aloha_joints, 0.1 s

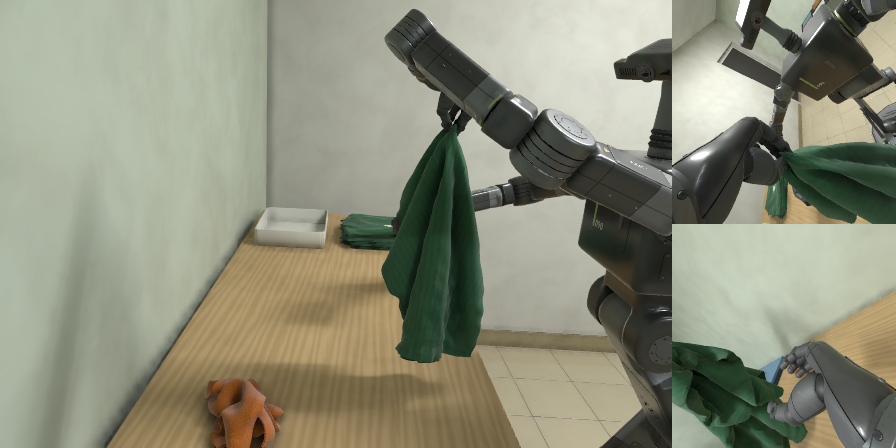R joints 26 69 -40 100 -10 36 166, 449 -222 306, -10 100 -2, 100 10 -1, 53, tips 15 15 124, 21 82 125, 4 83 125, -12 82 121, -28 84 109. L joints 110 10 -67 44 144 -115 -95, 431 15 576, -1 -41 -91, 90 39 -19, 0, tips 10 -49 120, 22 -55 125, 4 -59 127, -12 -50 122, -27 -53 109. Torso joints 379. Base. Camera 610 1054 678, 4 -96 -29, -100 -6 5
[1.922, 0.172, -1.161, 0.761, 2.517, -2.010, -1.659, 0.00, 0.010, -0.049, 0.120, 0.022, -0.055, 0.125, 0.004, -0.059, 0.127, -0.012, -0.050, 0.122, -0.027, -0.053, 0.109, 0.452, 1.205, -0.703, 1.742, -0.181, 0.631, 2.894, 0.55, 0.015, 0.015, 0.124, 0.021, 0.082, 0.125, 0.004, 0.083, 0.125, -0.012, 0.082, 0.121, -0.028, 0.084, 0.109, 0.379, 0.000, 0.000, 0.000]

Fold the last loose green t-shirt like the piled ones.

[2.047, 0.173, -1.472, 0.749, 2.721, -2.015, -1.855, 0.00, 0.019, -0.075, 0.105, 0.020, -0.036, 0.116, 0.004, -0.046, 0.120, -0.012, -0.051, 0.122, -0.027, -0.052, 0.109, 0.542, 1.187, -0.786, 1.694, -0.173, 0.705, 2.897, 0.43, 0.016, 0.027, 0.122, 0.021, 0.075, 0.124, 0.004, 0.078, 0.124, -0.012, 0.080, 0.121, -0.028, 0.082, 0.109, 0.379, 0.000, 0.000, 0.000]
